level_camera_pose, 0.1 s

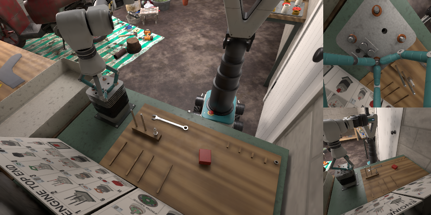R -254 513 475, 0 100 0, 97 0 -25, 9, tips 0 -11 164, 11 6 167, -8 5 166. Base. Camera 662, -6 78 62, 100 7 0
R437628369500600500597500475009t500500500i500500500m500500500 B500500500

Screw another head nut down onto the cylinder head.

R437628369500600500596500528013t500498500i501501500m498502500
